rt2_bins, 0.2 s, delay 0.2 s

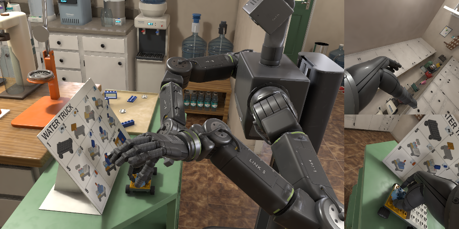R 443 217 56, 1 -3 -100, 100 1 1, 16, tips 13 20 104, 14 60 105, 6 37 53, -8 35 47, -18 35 43. L 420 519 337, 66 56 -50, -38 -32 -87, 81, tips 13 10 103, 18 -89 104, 3 -90 105, -11 -90 102, -24 -88 86. Base. Camera 328 950 690, 3 -88 -47, -100 -6 4

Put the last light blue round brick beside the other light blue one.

0 128 128 128 128 128 128 173 128 124 128 127 132 128 128 128 130 128 128 130 129 127 129 128 128 128 128 128 128 0 128 128 128 128 128 128 128 128 128 128 128 128 128 128 128 128 128 128
